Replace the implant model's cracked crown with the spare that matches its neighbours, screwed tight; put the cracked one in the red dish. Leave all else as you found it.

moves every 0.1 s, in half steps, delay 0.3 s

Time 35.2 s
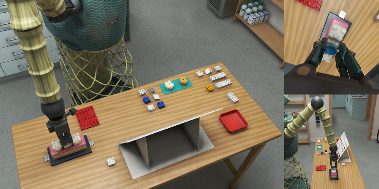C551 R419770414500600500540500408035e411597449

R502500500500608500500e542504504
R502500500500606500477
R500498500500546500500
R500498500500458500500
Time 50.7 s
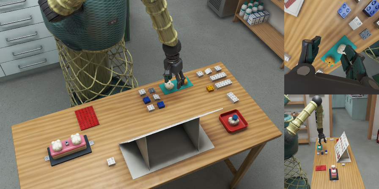C551 R544774505513599495430513571068e489609487

R499516504e505524479
Re500508490
R500498500
hold
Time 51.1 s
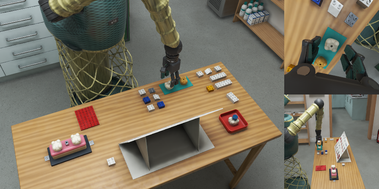C551 R540783515500600500442500582068e495619483

R500502500500500500497
R502510500
R502520500500500500494
R502534500
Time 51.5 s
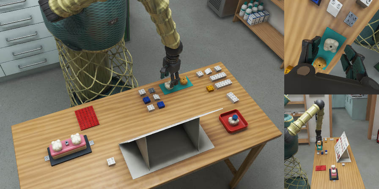C551 R541783515500600500442500581068e495619482

R501540502500500500497
R502532500e518526502
R502518500e508520492
R500508500
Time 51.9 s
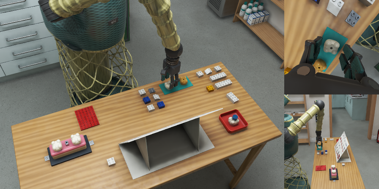C551 R541787515500600500442500582060e498622484

R500502500
hold
R500500502500498500480
hold
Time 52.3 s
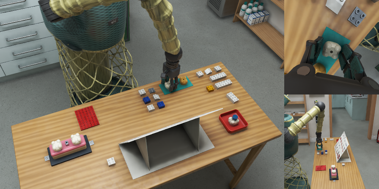C551 R541792515500600500442500582057e501626483

R500500500500500500500
R500500500
hold
hold
